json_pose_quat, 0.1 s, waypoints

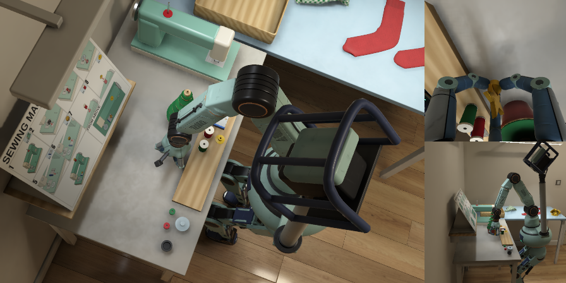R 325 62 40, 1 0 -100, 68 -73 1, 17, tips 0 -19 131, 14 8 132, -12 7 131. Base. Camera 233 579 1637, -1 -36 -93, -93 -35 14
{"arm": {"position": [0.325, 0.062, 0.040], "rotation": [0.002, 0.931, 0.364, 0.007], "gripper": 0.017, "thumb": [0.000, -0.019, 0.131], "index": [0.014, 0.008, 0.132], "middle": [-0.012, 0.007, 0.131]}, "base": [0.000, 0.000, 0.000]}

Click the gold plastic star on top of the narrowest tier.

{"arm": {"position": [0.325, 0.031, 0.126], "rotation": [0.002, 0.945, 0.328, 0.006], "gripper": 0.002, "thumb": [0.000, -0.012, 0.127], "index": [0.004, 0.003, 0.125], "middle": [-0.003, 0.002, 0.124]}}
